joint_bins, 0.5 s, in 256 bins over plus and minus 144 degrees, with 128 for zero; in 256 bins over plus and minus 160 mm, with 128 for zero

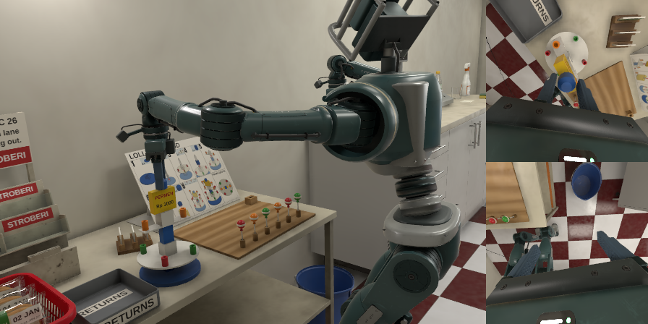R joints 142 89 -117 124 -75 110 -143, 307 -383 318, 0 0 -100, 0 -100 0, 110. L joints 99 56 -92 80 -86 96 60, 520 373 259, 0 0 -100, 59 -81 0, 39. Torso joints 392. Base. Camera -250 1166 565, 52 -82 -24, -85 -53 -6

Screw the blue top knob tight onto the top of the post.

128 128 128 128 128 128 128 255 129 128 127 128 129 128 183 90 127 128 128 128
